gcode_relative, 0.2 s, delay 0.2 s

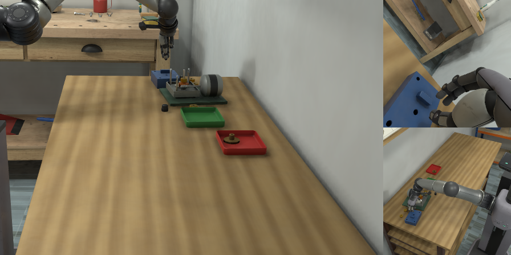R 305 -576 104, 1 -9 -100, 100 7 1, 16, tips 13 25 104, 20 54 105, 5 54 105, -8 33 56. Base. Camera -1633 -618 549, 94 -3 -34, -1 -100 4

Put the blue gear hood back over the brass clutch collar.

G91 G1 X5.7 Y2.7 Z-8.5 A-0.9 B0.1 C2.0 S16.2
